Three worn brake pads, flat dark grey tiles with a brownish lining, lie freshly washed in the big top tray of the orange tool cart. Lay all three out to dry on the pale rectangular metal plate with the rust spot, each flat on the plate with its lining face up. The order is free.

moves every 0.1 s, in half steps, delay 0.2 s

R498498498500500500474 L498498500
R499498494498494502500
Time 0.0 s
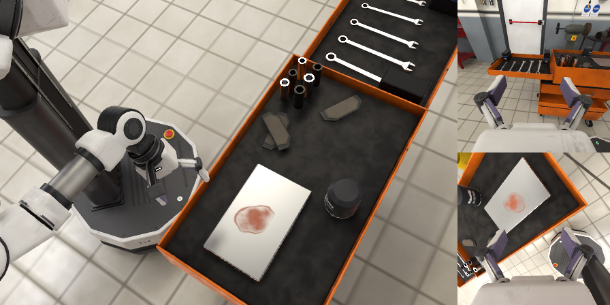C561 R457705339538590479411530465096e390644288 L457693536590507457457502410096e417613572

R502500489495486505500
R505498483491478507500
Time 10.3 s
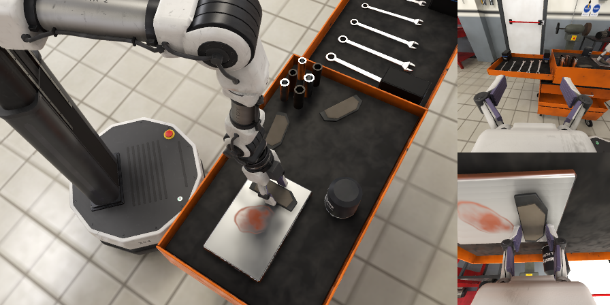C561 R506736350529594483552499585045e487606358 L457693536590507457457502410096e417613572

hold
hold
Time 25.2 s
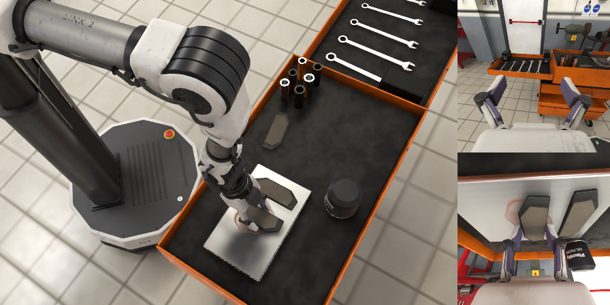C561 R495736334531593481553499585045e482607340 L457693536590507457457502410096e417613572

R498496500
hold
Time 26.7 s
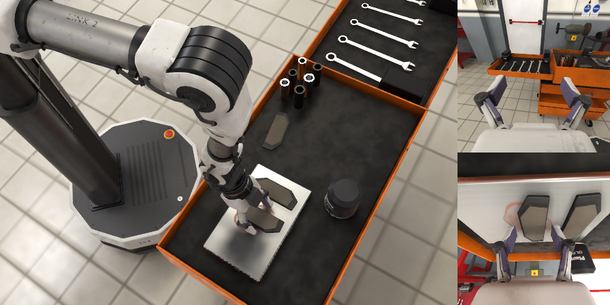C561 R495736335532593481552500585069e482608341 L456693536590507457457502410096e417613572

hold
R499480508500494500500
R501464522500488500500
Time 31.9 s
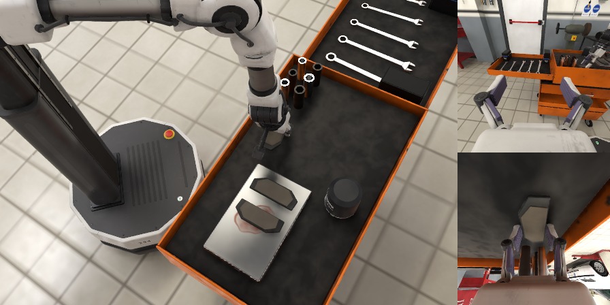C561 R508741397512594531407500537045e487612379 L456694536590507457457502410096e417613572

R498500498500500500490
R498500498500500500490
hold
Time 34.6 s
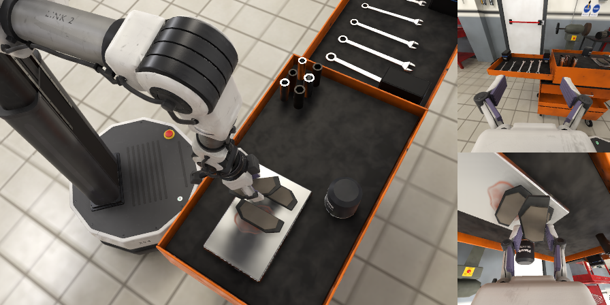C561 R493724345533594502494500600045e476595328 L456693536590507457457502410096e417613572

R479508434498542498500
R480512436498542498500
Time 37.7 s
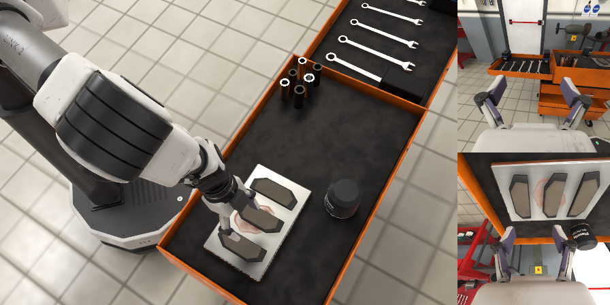C561 R489710327529594482552500585069e461585309 L456693535590507457457502410096e417613572

R504486510
hold
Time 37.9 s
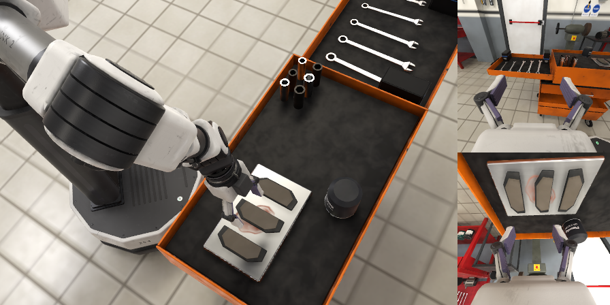C561 R491705331528594482552501585069e461582311 L457694536590507457457502410096e417613572

hold
hold
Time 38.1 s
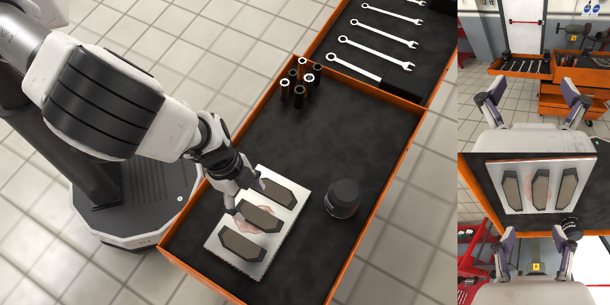C561 R491704332528594482552501585069e461582311 L457694536590507457457502410096e417613572

hold
hold
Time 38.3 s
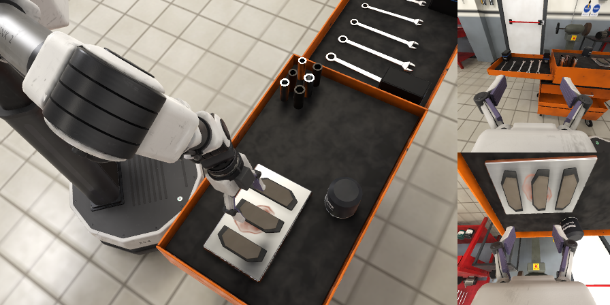C561 R491704331528594482552500585069e461582311 L457693535590507457457502410096e417613572

hold
hold
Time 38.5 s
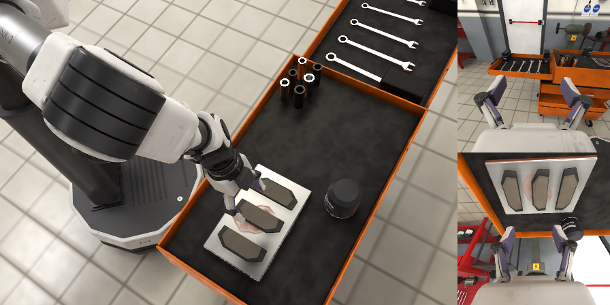C561 R491704331528594482552500585069e461582311 L457693535590507457457502410096e417613572

hold
hold
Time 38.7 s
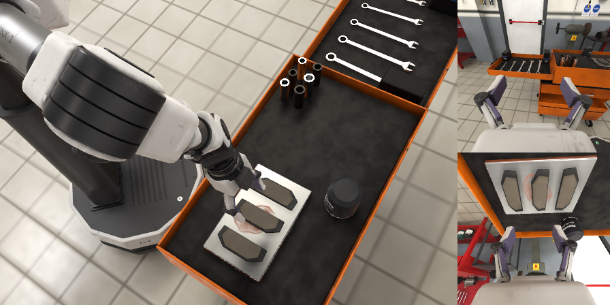C561 R491704332528594482552500585069e461582311 L457693536590507457457502410096e417613572

hold
hold
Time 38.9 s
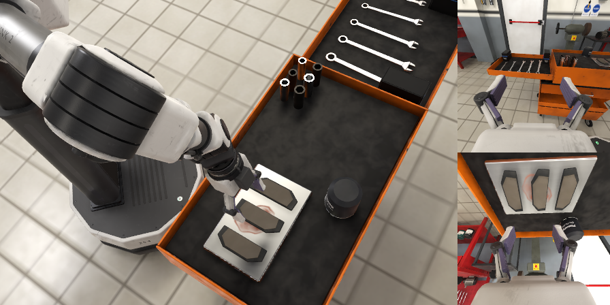C561 R491704331528594482552500585069e461582311 L457693535590507457457502410096e417613572

hold
hold
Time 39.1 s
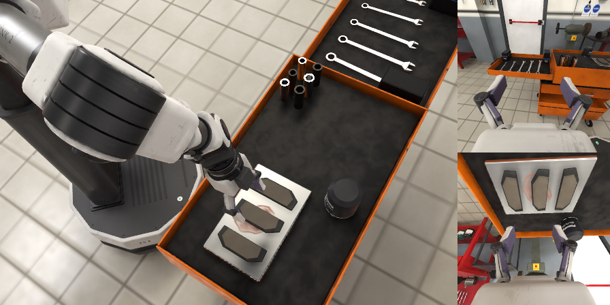C561 R491704331528594482552500585069e461582311 L457693535590507457457502410096e417613572

done
